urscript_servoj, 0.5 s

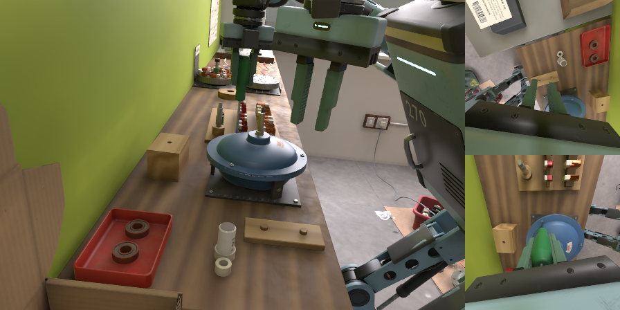R joints 145 30 -105 101 -68 84 142, 490 -122 208, 0 1 -100, -97 -25 0, 27. L joints 155 60 -102 122 -65 97 122, 398 268 258, 1 -1 -100, 87 -50 1, 22. Torso joints 375. Base. Camera 484 689 387, 1 -91 -42, -99 -5 9
servoj([2.5387, 0.5291, -1.8309, 1.7624, -1.1834, 1.4745, 2.4834]) # right
rq_move(193) # right
servoj([2.7083, 1.0401, -1.7737, 2.1259, -1.1324, 1.6846, 2.1289]) # left
rq_move(205) # left
set_torso([0.375])
set_base([0.000, 0.000, 0.0000])

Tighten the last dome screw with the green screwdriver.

servoj([2.4979, 0.5374, -1.7180, 1.7460, -1.2101, 1.5766, 1.8079]) # right
rq_move(255) # right
